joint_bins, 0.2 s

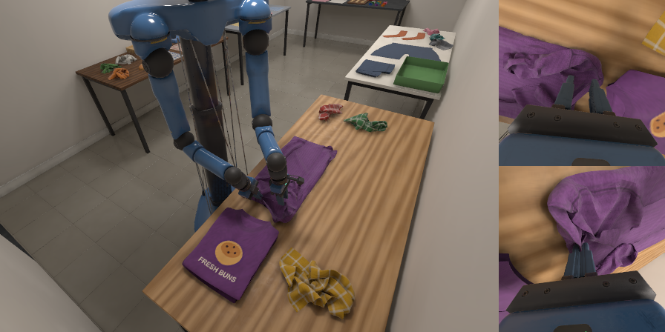R joints -22 0 90 28 -76 -11, 421 30 838, 5 52 -85, -49 76 43, 4. L joints -20 20 83 -10 -100 -129, 547 83 915, 9 14 -99, 54 -84 -7, 31. Torso joints 767. Base. Camera 1127 -357 1798, -66 32 -68, 47 88 -4

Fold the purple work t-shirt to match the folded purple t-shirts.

128 128 128 128 128 128 2 136 111 154 131 123 125 73 128 128 128 128
